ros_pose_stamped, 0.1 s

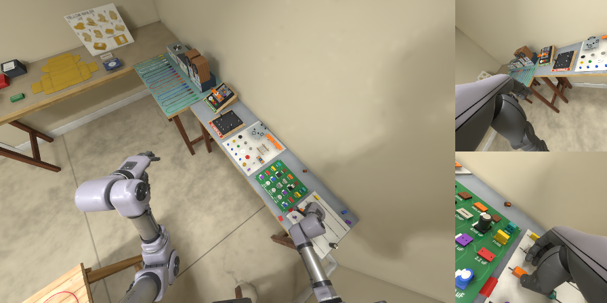R 247 -429 60, 0 0 -100, 50 -87 0, 23, tips 15 28 124, 22 66 125, 5 66 125, -11 40 66, -27 37 60. L 428 265 373, 7 6 -100, -99 15 -6, 96, tips 15 12 123, 26 -105 124, 5 -106 125, -16 -106 122, -40 -102 103. Base. Head -6 64. Camera 221 -6 930, 43 -4 -90, -10 -100 0
right_pose: {position: {x: 0.2472, y: -0.4286, z: 0.0596}, orientation: {x: 0.966, y: 0.258, z: 0.000, w: 0.001}}
right_gripper: {position: 0.0232}
right_thumb: {thumb_x: 0.0151, thumb_y: 0.0277, thumb_z: 0.1241}
right_index: {index_x: 0.0221, index_y: 0.0657, index_z: 0.1252}
right_middle: {middle_x: 0.0050, middle_y: 0.0659, middle_z: 0.1249}
right_ring: {ring_x: -0.0113, ring_y: 0.0401, ring_z: 0.0664}
right_little: {little_x: -0.0270, little_y: 0.0375, little_z: 0.0599}
left_pose: {position: {x: 0.4276, y: 0.2645, z: 0.3733}, orientation: {x: -0.651, y: 0.758, z: 0.002, w: 0.045}}
left_gripper: {position: 0.0960}
left_thumb: {thumb_x: 0.0150, thumb_y: 0.0122, thumb_z: 0.1230}
left_index: {index_x: 0.0259, index_y: -0.1054, index_z: 0.1244}
left_middle: {middle_x: 0.0050, middle_y: -0.1062, middle_z: 0.1253}
left_ring: {ring_x: -0.0161, ring_y: -0.1063, ring_z: 0.1217}
left_little: {little_x: -0.0397, little_y: -0.1019, little_z: 0.1032}
base: {forward: 0.0000, left: 0.0000, turn_left: 0.000}
head: {pan: -0.099, tilt: 1.122}

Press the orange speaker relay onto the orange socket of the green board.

right_pose: {position: {x: 0.2485, y: -0.4273, z: 0.0439}, orientation: {x: 0.966, y: 0.259, z: 0.000, w: 0.001}}
right_index: {index_x: 0.0221, index_y: 0.0658, index_z: 0.1252}
right_middle: {middle_x: 0.0050, middle_y: 0.0660, middle_z: 0.1248}
right_ring: {ring_x: -0.0113, ring_y: 0.0408, ring_z: 0.0659}
right_little: {little_x: -0.0271, little_y: 0.0368, little_z: 0.0592}
left_pose: {position: {x: 0.4275, y: 0.2646, z: 0.3733}, orientation: {x: -0.651, y: 0.758, z: 0.002, w: 0.045}}
left_thumb: {thumb_x: 0.0150, thumb_y: 0.0119, thumb_z: 0.1231}
left_little: {little_x: -0.0395, little_y: -0.1022, little_z: 0.1035}
